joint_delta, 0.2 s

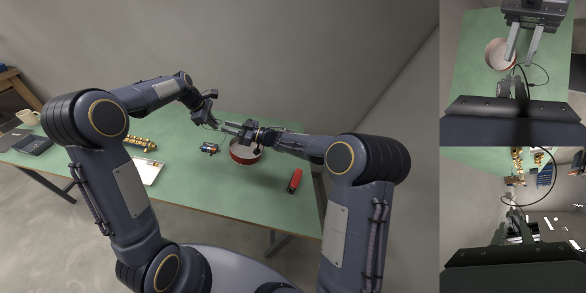R joints -26 52 -14 83 -82 -66 47, 553 160 1119, 11 99 -2, -99 11 -2, 30. L joints -5 22 -11 81 14 62 81, 557 208 1110, 28 -44 -85, -96 -11 -26, 9. Torso joints 529. Camera 50 26 1544, 66 21 -72, 31 -95 0

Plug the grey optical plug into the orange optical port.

R506456480559478503466506 L502507500488500515500491
